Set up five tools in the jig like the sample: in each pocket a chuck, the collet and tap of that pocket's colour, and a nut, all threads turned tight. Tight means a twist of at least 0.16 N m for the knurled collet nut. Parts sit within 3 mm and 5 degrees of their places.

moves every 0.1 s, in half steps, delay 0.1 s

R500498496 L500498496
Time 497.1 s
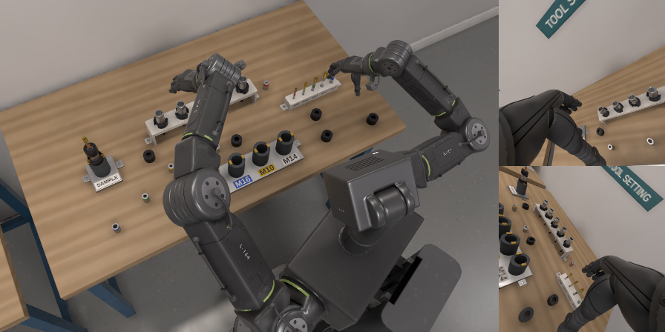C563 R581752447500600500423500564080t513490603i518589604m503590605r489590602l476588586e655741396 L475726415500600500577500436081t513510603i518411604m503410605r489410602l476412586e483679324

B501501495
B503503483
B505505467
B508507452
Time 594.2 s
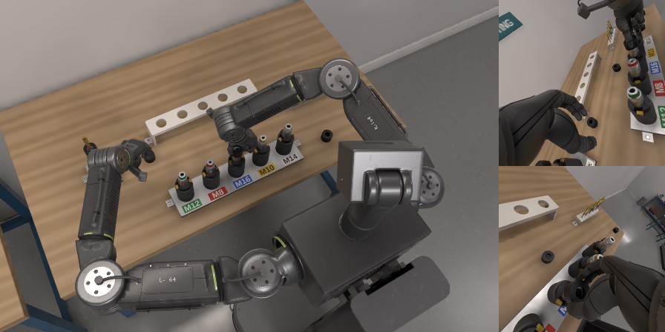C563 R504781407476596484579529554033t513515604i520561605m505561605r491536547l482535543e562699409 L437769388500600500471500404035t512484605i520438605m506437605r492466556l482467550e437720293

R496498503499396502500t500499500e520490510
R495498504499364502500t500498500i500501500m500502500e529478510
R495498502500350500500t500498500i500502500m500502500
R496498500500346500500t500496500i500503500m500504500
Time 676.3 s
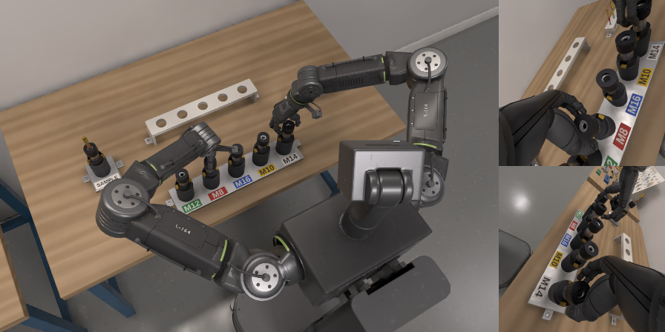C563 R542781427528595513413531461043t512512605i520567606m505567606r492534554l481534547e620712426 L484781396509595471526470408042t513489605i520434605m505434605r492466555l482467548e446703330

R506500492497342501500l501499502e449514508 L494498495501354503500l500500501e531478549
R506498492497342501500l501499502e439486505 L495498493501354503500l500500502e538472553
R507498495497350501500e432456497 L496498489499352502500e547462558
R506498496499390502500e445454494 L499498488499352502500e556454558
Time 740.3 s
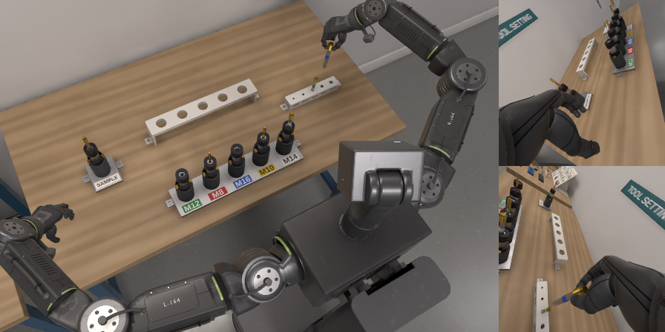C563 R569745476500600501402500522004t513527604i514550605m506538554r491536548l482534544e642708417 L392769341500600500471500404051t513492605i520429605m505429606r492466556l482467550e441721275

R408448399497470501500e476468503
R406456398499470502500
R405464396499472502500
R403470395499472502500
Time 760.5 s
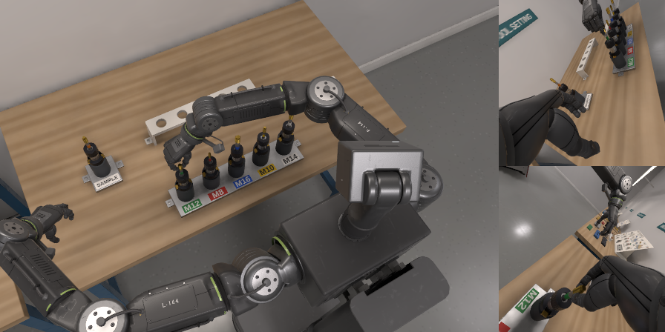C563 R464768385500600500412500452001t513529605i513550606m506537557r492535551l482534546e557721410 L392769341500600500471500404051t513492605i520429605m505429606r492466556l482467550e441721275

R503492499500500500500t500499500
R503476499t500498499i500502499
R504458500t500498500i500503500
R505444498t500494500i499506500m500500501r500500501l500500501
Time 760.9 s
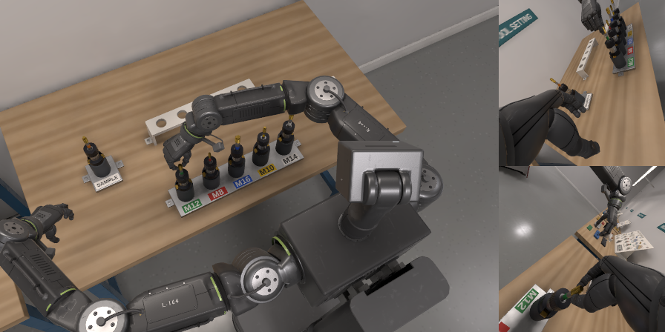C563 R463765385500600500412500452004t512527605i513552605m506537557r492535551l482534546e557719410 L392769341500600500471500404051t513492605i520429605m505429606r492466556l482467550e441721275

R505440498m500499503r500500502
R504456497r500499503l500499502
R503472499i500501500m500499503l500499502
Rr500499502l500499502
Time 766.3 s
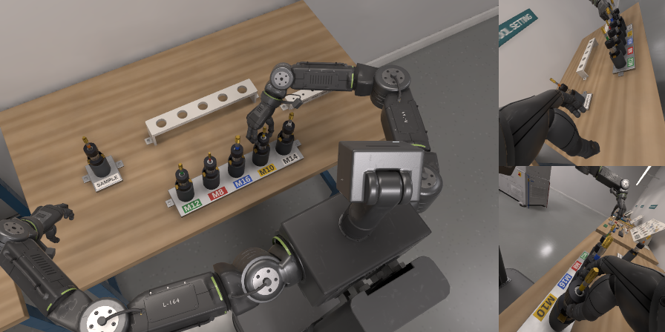C563 R522781417516596475415500447034t512512605i520559606m505559606r492534555l482532550e606730427 L392769341500600500471500404051t513492605i520429605m505429606r492466556l482467550e441721275

R506500501500552500500t501508499i500496499m500497499e547482499
R508500502500574500500t502521496i499491497m500491497r500500498l501501499
R509498505502592501500t503532490i498486494m499486494l501500498
R510498503502602501500t504532489i497483494m499484493r500500497
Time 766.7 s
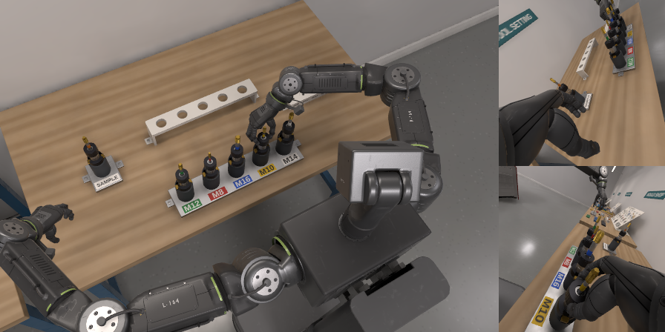C563 R522781417507596472402501480030t512516604i521557605m505559605r492534554l482533549e614726427 L392769341500600500471500404051t513492605i520429605m505429606r492466556l482467550e441721275

R508498502501600503500t504532489i497481494m499482493l500500498
R507498499498590504500r500500498l501500498e530440493
R507498499498582504500r500500498
R507498499498576504500t509531489m499481492r500500498l500500498
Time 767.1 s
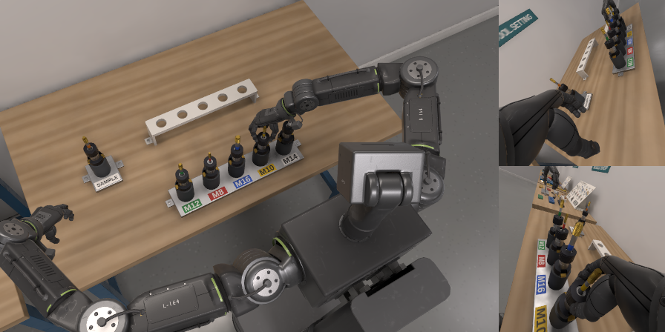C563 R523781417492596473405501531028t506517604i521556606m506560606r492534551l483533546e620717426 L392769341500600500471500404051t513492605i520429605m505429606r492466556l482467550e441721275

R507498499499576502500
R509500500501576503500t514531490r500500498l500500498
R509498500501578503500
R509498500501578503500t517530490m499479491r500501498l500501499
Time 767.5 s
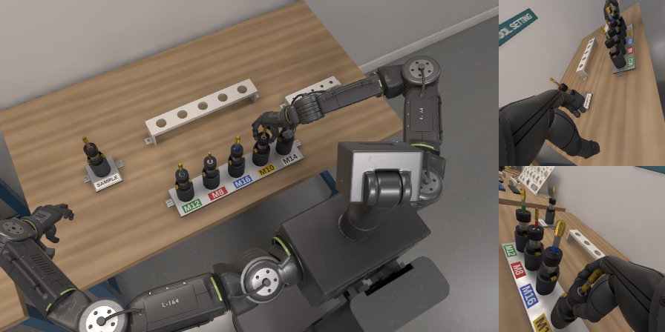C563 R523781417482596478425501566027t502518603i522555606m506561606r492533549l482533544e621720426 L391769341500600500471500404051t513492605i520429605m505429606r492466556l482467550e441721275

R504498500500488500500
Rt519530489m498477490
R505498503
Rt505528490i497486494m498479491r499501499l500501499
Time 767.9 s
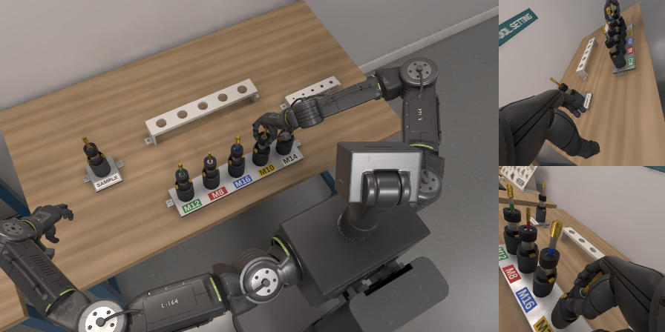C563 R522781417483596477422501563024t518519604i521553605m506559605r492534548l482534544e621720426 L391769341500600500471500404051t513492605i520429605m505429606r492466556l482467550e441721275

Rt501528490
R507498499500504500500t497524491i497486494
R510498503500518500500t494523492r500501499e497502501
R512498504499532502500e495504502
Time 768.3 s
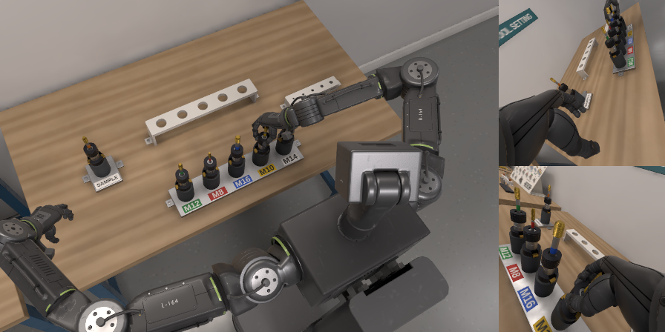C563 R522781416482596478423501564019t522523603i520552604m505559605r491535547l482535543e621720426 L391769341500600500471500404051t513492605i520429605m505429606r492466556l482467550e441721275

R512498504499546502500t493523491i498487495
R512498504500552500500
R513498505500556500500
R513500505502554501500t496523491i497489496m498478490
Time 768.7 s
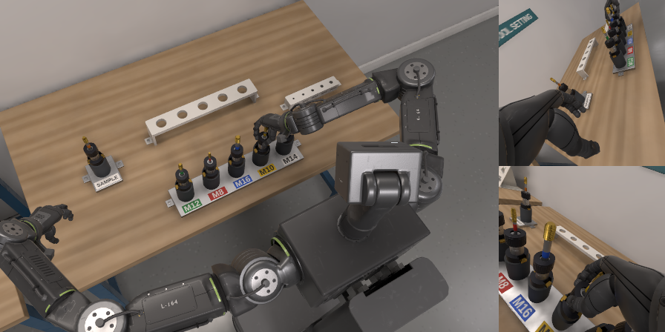C563 R522781416476596482442501581021t517522604i521551604m507560606r492536547l482535543e618722427 L391769341500600500471500404051t513492605i520429605m505429606r492466556l482467550e441721275

R513500505502540501500
R505500503500492500500
R508500506t502526489m499481492
Rt501528488i498487495m499478491
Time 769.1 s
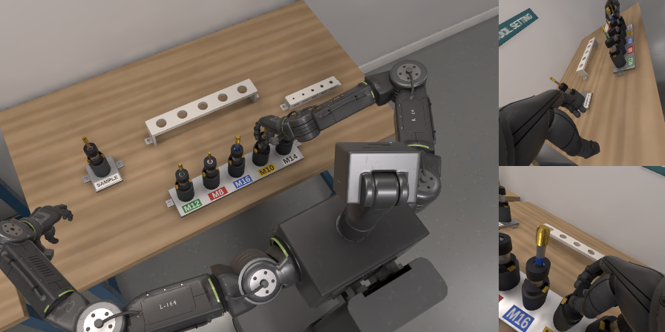C563 R521781416475595484447500585017t516524603i519549604m505559605r492536547l482535543e617723427 L391769341500600500471500404051t513492605i520429605m505429606r492466556l482467550e441721275

hold
hold
hold
R504500500500500500500t496526489m499479492
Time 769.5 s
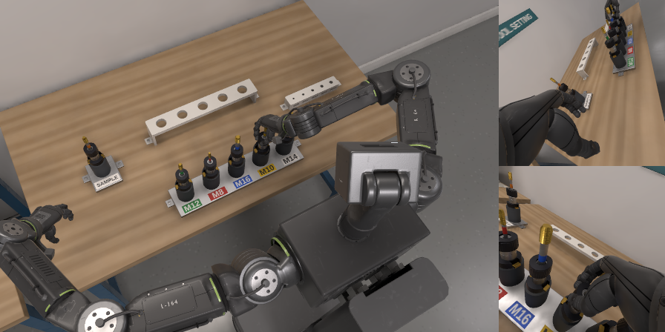C563 R521781416475595483444500583014t519526603i519548604m505558606r492536547l482535543e617723427 L391769341500600500471500404051t513492605i520429605m505429606r492466556l482467550e441721275

hold
hold
hold
R503498499500500500500
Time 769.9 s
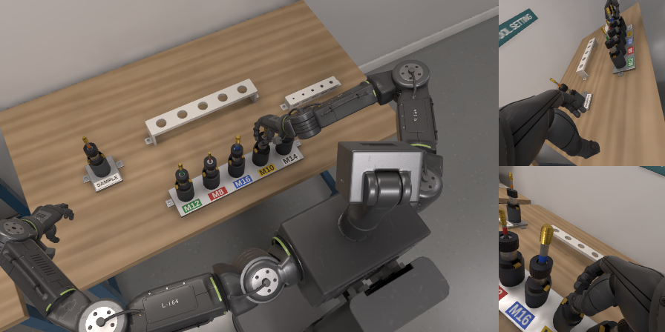C563 R521781416475595484444500583013t518527603i519547604m505558606r492536547l482535543e617724427 L392769341500600500471500404051t513492605i520429605m505429606r492466556l482467550e441721275

Rt495525489
hold
Rt495525488i499491496m499478491
hold
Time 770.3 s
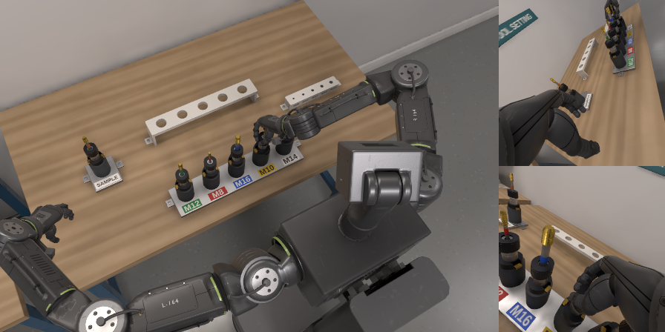C563 R520781416475595484444499583008t517529603i519542602m504557606r492536547l482535543e616724427 L391769341500600500471500404051t513492605i520429605m505429606r492466556l482467550e441721275

Ri499495499m500477490
Rt496522490i499495498m502476489
hold
R511500505t496517493m499483493 L508494502t500499500i500503500m501503500
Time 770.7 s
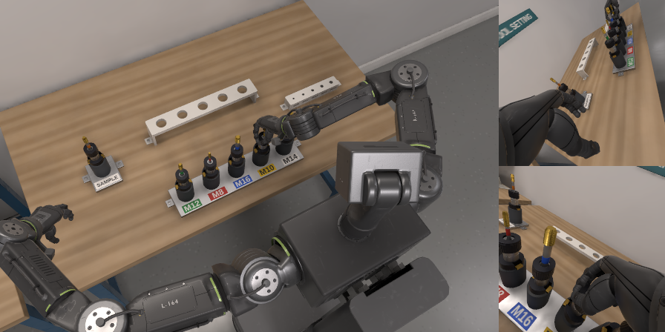C563 R520781415475595484444499583002t516531602i518538601m508554606r492536547l482535543e616724427 L391769341500600500471500404051t513492605i520429605m505429606r492466556l482467550e441721275

R515500510t499504498i500501500m496496499 L522486509500494500500t500498500i500502500m501502499
R519498512499498497500t500497500i500503501m497503501 L539478520499488497500t500493500i500504500m500504499r500500498l500500499
R519498512t500497500i500504501m498503500 L563470534500482496500t500501500i500501500m500501500r499500500l500500501
R516494513t499498499m499502499 L582468546498478495500t500496500i500503500m500503500l501500500
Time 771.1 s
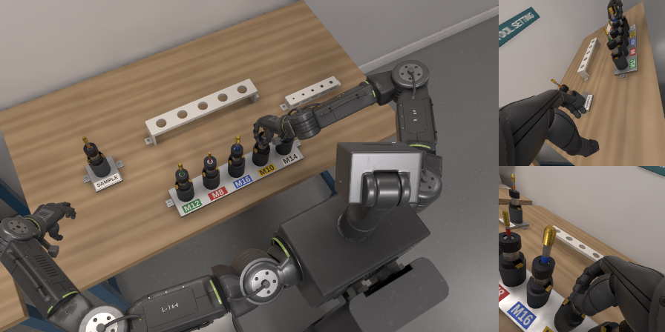C563 R520781416476595483443500582010t518528602i519541602m506559607r492536547l482535543e617724427 L396767343502600500476500403044t513489605i520432605m505432605r492466555l482467549e442722272

R515472510t498498500i500502500m499501499 L595470555499476493500t500501500i500499500m500499500r500500501l500500501
R512444511t497494501i500508501m499503499r500499501l500500501 L601474558499474493500m500499500
R511408510t495486501i501519501m499508498l501498502e509444496 L602478559500474491500
R509384505500498500500t494482501i499525500m500511498r500500504l500498504e508434493 L603480557500474491500
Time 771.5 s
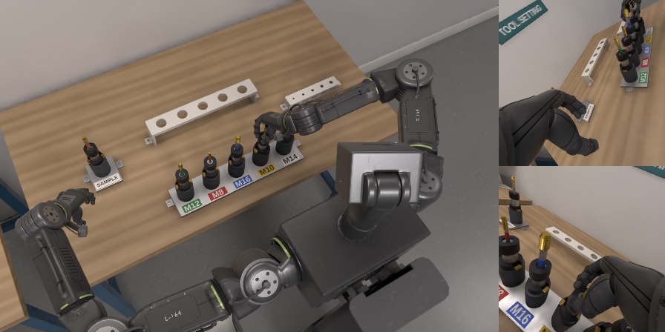C563 R522774417476596483443500582024t516521603i520552604m505564606r492535548l482534544e619719427 L411763353505600499490500400045t513489605i520432605m505431605r492466556l482467550e444725268

R504394500499486502500t497489501i500518501m500506499r500499503l500499503e516442490 L600484555500474491500
R506416501499472502500i500507501m501501500r500499506l500500502 L596488553503472490500
R514440507495460504500l501500501 L597490556503472490500
R526456515495456506500t500501500l501500501 L601490558503474490500
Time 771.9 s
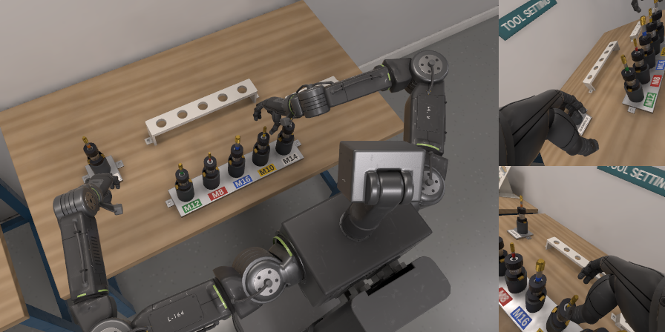C563 R523759417478595480434501575047t513509604i520569605m505570605r492534553l482533547e623712425 L427761362510600500506500400045t513489605i520431605m505431605r492466556l482467550e444725268

R535466520495452506500m500499500r500500502l500500501 L602490559502474492500
R538476522495452506500l500500501 L603492557502474492500
R538482522495452506500l500500501 L602494556502472492500
R540488523493452505500l500500501 L602496556503472490500e485462551
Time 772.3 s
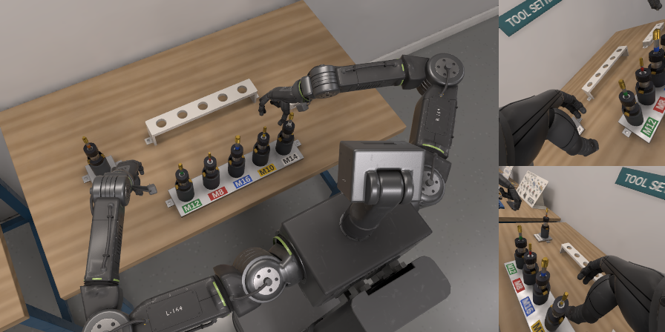C563 R529755421482594471416501554046t513510604i520568605m505569605r492534555l482533548e632713423 L443759372513599502521500402045t513489605i520431605m505431605r492466556l482467550e442721273

R540494523494452504500l500500501 L602498556505474491500
R542500524494452504500l500500501 L599498557505474491500
R542506524494450504500l500500501 L600500555505474491500
R540510523494450504500 L600504555505472491500
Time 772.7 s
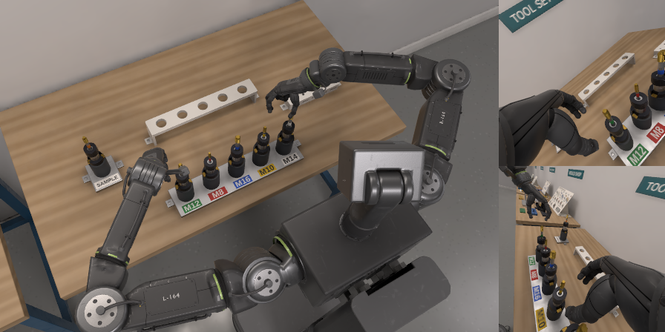C563 R535754424489592463405501530046t513510604i520568605m505569605r492534555l482533549e636717421 L459759381517598506535500406045t513489605i520431605m505431605r492466556l482467550e439714283

R537516519494450504500e494522504 L602506556505472491500
R534522517493452501500l501500501 L600512555505472491500e498452614
R527530514493452501500 L596522553506474492500
R518542509493454501500 L589534550505474494500
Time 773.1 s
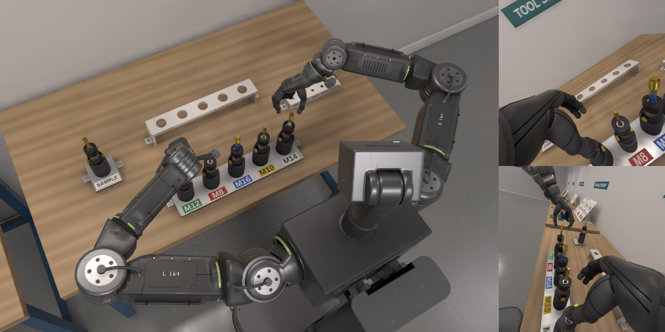C563 R541758428499591458400501503046t513510604i520568605m505569605r492534555l482533550e635720422 L475761391520597511549500413045t513489605i520431605m505431605r492466556l482467550e439707301

R512572504496464500500 L563562534505482496500
R506598501 L536584518
R503604499 L515586505502496496500e500536540
R500592496 L505576498e500534527
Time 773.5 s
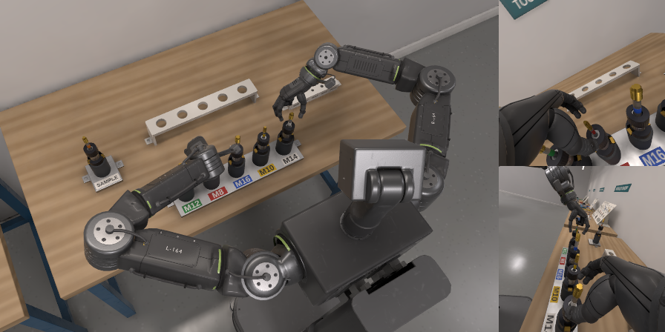C563 R542771429506590456401500487046t513510604i520568605m505569605r492534555l482533550e631727424 L483773396521597514556500417045t513489605i520431605m505431605r492466556l482467550e439709314

R500568496 L502554496
R502544496 L502536496
R501526498 L502520496
L501510498
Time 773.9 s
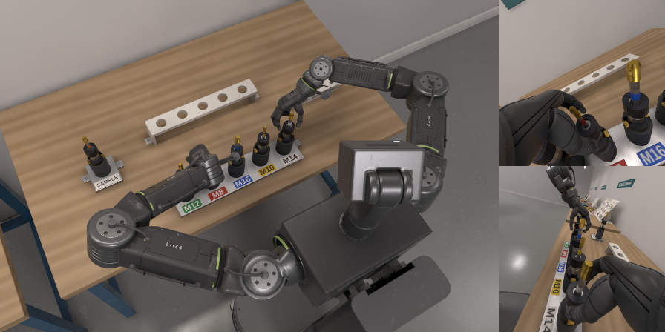C563 R542781428506590456401500487046t513510604i520568605m505569605r492534555l482533550e630731424 L483780396522597514556500417045t513489605i520431605m505431605r492466556l482467550e439713316

hold
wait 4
L499500497
hold
hold
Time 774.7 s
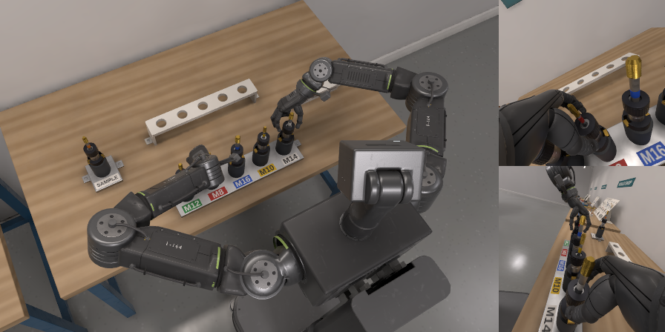C563 R542781428506590457401500487046t513510604i520568605m505569605r492534555l482533550e630732424 L483781396522597514556500417045t513489605i520431605m505431605r492466556l482467550e439713316

hold
Lt500498500i500503500m500503500
Lt500496500i500505500m500505500
L502500501i500505500m500505500
Lt500495500i500505500m500505500
L502498501500502500500t500495500i500505500m500505500
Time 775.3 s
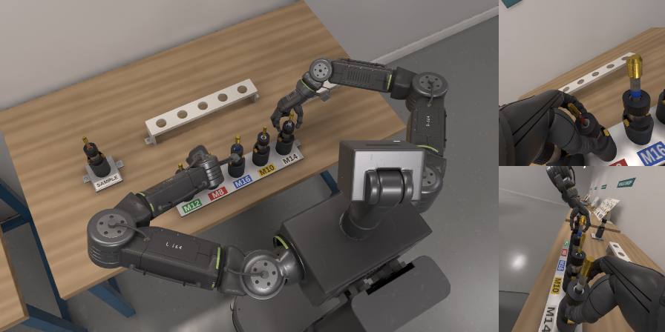C563 R542781428506590457401500487046t513510604i520568605m505569605r492534555l482533550e630732424 L483781396522597514556500417037t513486605i520436605m505436605r492466556l482467550e439713316

L502498501502504501500t500500499i500505500m500505500
L500498500502508501500i500505500m500505500
R499500497 L500498500500522500500t500493498i500503499m500502499
L501498498500540500500t501479496i499507498m500507497r500500498l501500498
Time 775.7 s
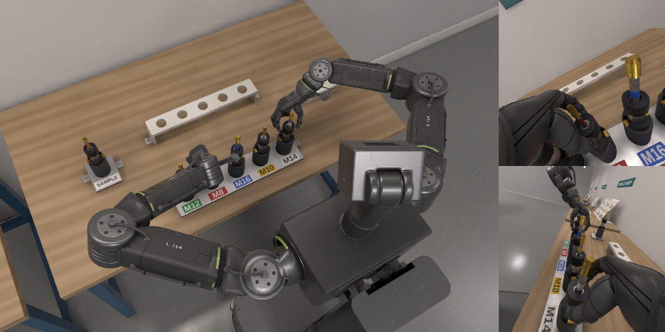C563 R542781428506590457401500487046t513510604i520568605m505569605r492534555l482533550e630732424 L483781396522597514554500416033t513487604i520441606m505441606r492466556l482467550e439713315

L503500499500564500500t503468490i498513496m499511495e495500470
L502498501500584500500t503466488i498516495m499514494r500500497e496504473
L501498503500596500500i498517495m500515494l501500498e495508479
L501498503501600498500t503469489r500500498
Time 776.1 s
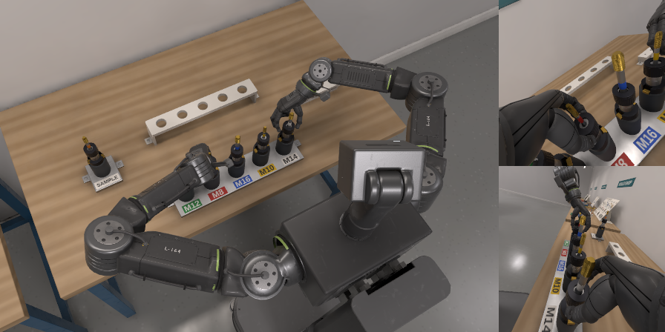C563 R542781428506590457401500487046t513510604i520568605m505569605r492534555l482533550e630731424 L483782396525597503520498402029t513482604i520440605m504440605r492466553l482467548e438713311

L501498503504594497500t502469489r500500498l500500498
L503496504504586497500r500500498l500500498
L504496502504580497500
L506496501503578499500t498469488r500500498l500500498
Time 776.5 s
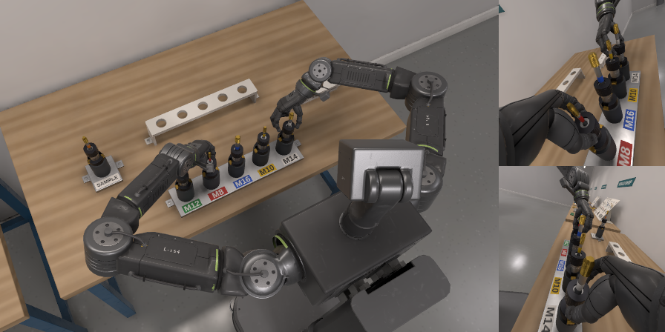C563 R542782428506590457401500487046t513510604i520568605m505569605r492534555l482533550e630731424 L483782396524597491469498405029t517482604i520440605m505441605r492466551l482467546e438716313

L507496499501578498500
L508496497501574498500t495469488i498518495m500514495r500500498l500499498
L502498496500500500500
Lt491468488r500499499
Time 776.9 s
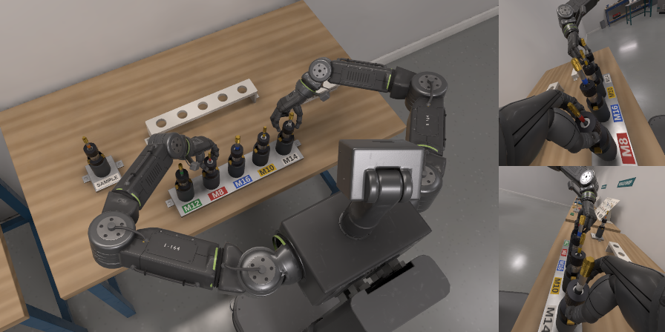C563 R542782428506590457401501487046t513510604i520568605m505569605r492534555l482533550e630731424 L483782397519597483435499424028t520482604i519440605m504442604r492466549l482466544e439720318

hold
hold
Lt493469488r499499499l500499499
hold
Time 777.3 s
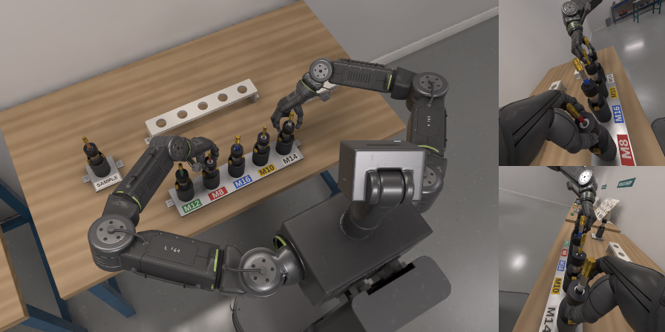C563 R542781428506590457401500487046t513510604i520568605m505569605r492534555l482533550e630731424 L483781396521597486446499416029t517482604i519440605m504441605r492466548l482466543e438720316

L501498498500512500500
L504496497501526498500t492468488i499517495r500499499
L505496498501540498500e506510528
L505496498501550498500
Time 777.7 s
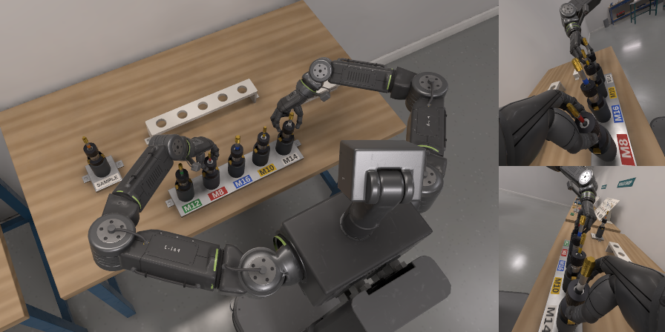C563 R542782428506590457401500487046t513510604i520568605m505569605r492534555l482533550e630731424 L483781397520597484440500420029t517482604i520440605m504442605r491465547l482465543e439721317

L502498496500494500500t490468488
hold
Lt502472490i498518495
Lt507474491
